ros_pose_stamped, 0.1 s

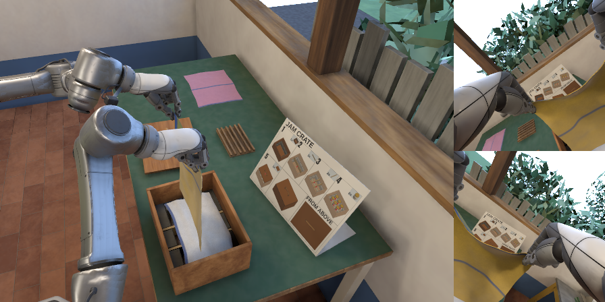R 700 -124 497, 30 0 -95, 95 0 30, 0, tips 18 47 135, 17 60 137, 7 48 68, -11 47 60. L 701 85 498, 30 0 -96, -96 1 -30, 0, tips 18 -49 135, 17 -61 136, 7 -49 68, -11 -46 60. Base. Camera 552 -642 1046, 29 67 -68, 93 -37 2
right_pose: {position: {x: 0.7005, y: -0.1245, z: 0.4975}, orientation: {x: 0.701, y: 0.697, z: 0.106, w: 0.108}}
right_gripper: {position: 0.0000}
right_thumb: {thumb_x: 0.0179, thumb_y: 0.0471, thumb_z: 0.1354}
right_index: {index_x: 0.0172, index_y: 0.0603, index_z: 0.1365}
right_middle: {middle_x: 0.0072, middle_y: 0.0483, middle_z: 0.0681}
right_ring: {ring_x: -0.0108, ring_y: 0.0468, ring_z: 0.0602}
left_pose: {position: {x: 0.7005, y: 0.0849, z: 0.4976}, orientation: {x: -0.696, y: 0.703, z: -0.104, w: 0.108}}
left_gripper: {position: 0.0000}
left_thumb: {thumb_x: 0.0182, thumb_y: -0.0491, thumb_z: 0.1350}
left_index: {index_x: 0.0171, index_y: -0.0615, index_z: 0.1365}
left_middle: {middle_x: 0.0071, middle_y: -0.0487, middle_z: 0.0681}
left_ring: {ring_x: -0.0108, ring_y: -0.0462, ring_z: 0.0600}
base: {forward: 0.0000, left: 0.0000, turn_left: 0.000}

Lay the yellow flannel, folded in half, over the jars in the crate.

right_pose: {position: {x: 0.6994, y: -0.1238, z: 0.4965}, orientation: {x: 0.700, y: 0.698, z: 0.105, w: 0.108}}
right_thumb: {thumb_x: 0.0227, thumb_y: 0.0873, thumb_z: 0.1146}
right_index: {index_x: 0.0251, index_y: 0.0218, index_z: 0.1147}
right_middle: {middle_x: 0.0072, middle_y: 0.0483, middle_z: 0.0679}
right_ring: {ring_x: -0.0108, ring_y: 0.0469, ring_z: 0.0602}
left_pose: {position: {x: 0.6994, y: 0.0856, z: 0.4966}, orientation: {x: -0.696, y: 0.703, z: -0.104, w: 0.108}}
left_gripper: {position: 0.0006}
left_thumb: {thumb_x: 0.0227, thumb_y: -0.0874, thumb_z: 0.1147}
left_index: {index_x: 0.0251, index_y: -0.0223, index_z: 0.1149}
left_middle: {middle_x: 0.0071, middle_y: -0.0486, middle_z: 0.0679}
left_ring: {ring_x: -0.0108, ring_y: -0.0454, ring_z: 0.0607}
base: {forward: 0.0000, left: -0.0003, turn_left: 0.000}
